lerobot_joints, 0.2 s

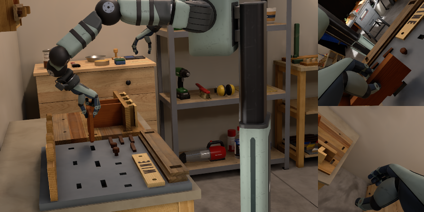R joints 149 77 34 118 53 6 -64, 468 -350 274, 1 0 -100, 98 18 1, 50, tips 13 8 105, 18 71 106, 3 71 105, -10 72 102. L joints 102 20 -27 59 -71 -68 -121, 428 365 143, 0 0 -100, 87 50 0, 7, tips 13 -29 104, 19 -48 105, 5 -48 105, -8 -35 48. Torso joints 830. Base. Camera -289 1819 540, 29 -93 -23, -96 -29 -5
{"right_j1.pos": 148.8, "right_j2.pos": 77.3, "right_j3.pos": 33.6, "right_j4.pos": 118.2, "right_j5.pos": 52.6, "right_j6.pos": 6.4, "right_j7.pos": -63.6, "right_grip.pos": 62, "right_thumb_x.pos": 12.7, "right_thumb_y.pos": 8.2, "right_thumb_z.pos": 104.5, "right_index_x.pos": 17.6, "right_index_y.pos": 71.0, "right_index_z.pos": 105.7, "right_middle_x.pos": 3.4, "right_middle_y.pos": 71.0, "right_middle_z.pos": 105.3, "right_ring_x.pos": -10.4, "right_ring_y.pos": 71.5, "right_ring_z.pos": 102.2, "left_j1.pos": 102.3, "left_j2.pos": 20.0, "left_j3.pos": -26.6, "left_j4.pos": 59.5, "left_j5.pos": -70.6, "left_j6.pos": -68.4, "left_j7.pos": -120.9, "left_grip.pos": 9, "left_thumb_x.pos": 12.8, "left_thumb_y.pos": -28.7, "left_thumb_z.pos": 103.9, "left_index_x.pos": 19.4, "left_index_y.pos": -48.5, "left_index_z.pos": 104.8, "left_middle_x.pos": 5.5, "left_middle_y.pos": -48.5, "left_middle_z.pos": 104.7, "left_ring_x.pos": -8.2, "left_ring_y.pos": -34.8, "left_ring_z.pos": 48.2, "t1.pos": 830.2, "forward.pos": 0.0, "left.pos": 0.0, "turn_left.pos": 0.0}

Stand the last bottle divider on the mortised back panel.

{"right_j1.pos": 148.9, "right_j2.pos": 77.4, "right_j3.pos": 33.6, "right_j4.pos": 118.2, "right_j5.pos": 52.7, "right_j6.pos": 6.4, "right_j7.pos": -63.7, "right_grip.pos": 62, "right_thumb_x.pos": 12.8, "right_thumb_y.pos": 8.1, "right_thumb_z.pos": 104.5, "right_index_x.pos": 17.6, "right_index_y.pos": 70.9, "right_index_z.pos": 105.7, "right_middle_x.pos": 3.4, "right_middle_y.pos": 70.2, "right_middle_z.pos": 105.3, "right_ring_x.pos": -10.4, "right_ring_y.pos": 71.6, "right_ring_z.pos": 102.2, "left_j1.pos": 104.5, "left_j2.pos": 19.5, "left_j3.pos": -27.5, "left_j4.pos": 61.2, "left_j5.pos": -71.6, "left_j6.pos": -68.8, "left_j7.pos": -120.4, "left_grip.pos": 0, "left_thumb_x.pos": 13.8, "left_thumb_y.pos": -43.7, "left_thumb_z.pos": 98.9, "left_index_x.pos": 18.3, "left_index_y.pos": -41.5, "left_index_z.pos": 102.0, "left_middle_x.pos": 4.5, "left_middle_y.pos": -41.5, "left_middle_z.pos": 101.7, "left_ring_x.pos": -8.2, "left_ring_y.pos": -34.9, "left_ring_z.pos": 48.1, "t1.pos": 830.3, "forward.pos": -0.1, "left.pos": 0.0, "turn_left.pos": 0.0}
